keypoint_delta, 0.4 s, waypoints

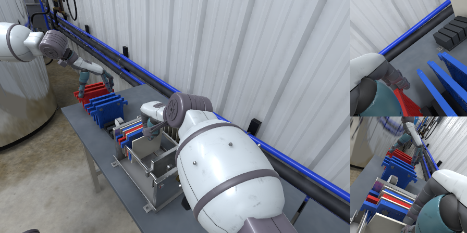R -50 437 486, -13 98 18, -49 -22 85, 0, tips 21 48 153, 24 70 155, 9 56 79. L -334 475 808, 2 100 2, -82 2 -57, 117, tips 22 15 152, 30 -118 157, 6 -128 155. Base. Camera 605, 5 59 80, 100 -9 0

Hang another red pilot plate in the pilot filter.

R510496486476493528467483530t501493500i499505500m500501504 L500492501496499497503499502t500500501i500494498m500500500 B500500500
